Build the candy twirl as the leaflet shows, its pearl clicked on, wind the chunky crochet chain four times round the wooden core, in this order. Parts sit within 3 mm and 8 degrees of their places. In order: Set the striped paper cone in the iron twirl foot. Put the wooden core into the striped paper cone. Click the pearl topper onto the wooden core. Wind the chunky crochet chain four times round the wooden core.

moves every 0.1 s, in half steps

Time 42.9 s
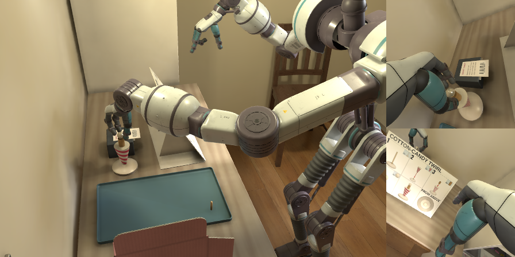C535 R513666651499600500404499471085t521486652i522626654m508557606e623679690 L430703531500600500573500431037t521470653i534413655m509414655e545649453

Rm501495485
Rm500498492
Ri499499500m500499494
R482504504500502500500t500503501i499496501m500500496 L502478499
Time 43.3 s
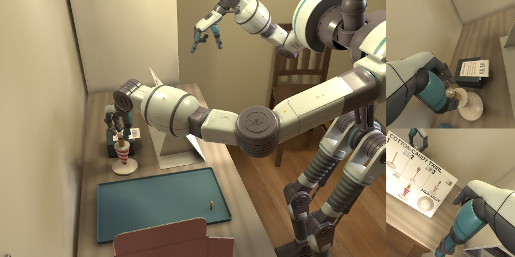C535 R513666651499600500404499471082t521486652i521623655m508554594e623679690 L430703531500600500573500431037t521470653i534413655m509414655e545649453

R455510511501508502500t500507501i500493500 L503446497
R431522517500514504500t500510501i500493499 L510418487
R421540524501518506500t500511501i500492499 L525410472500498500500
R432562525501520506500t500510500i500492499 L543414453499494498500e520466426
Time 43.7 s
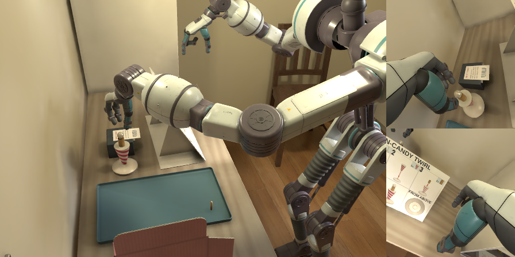C535 R498672655497600500402497481065t522498653i521613655m508554593e618677691 L434686527499600500573501432037t521470653i534413655m509414655e545644447

R455582522501520506500t500510500i500491500 L557422440502492499500e532470409
R481598517500520509500t500511500i500490496 L567434433502492499500
R498606516501520508500t500509499i501490490 L572438429501492497500
R507608516501518508500t500510493i502490485 L572438429501492497500
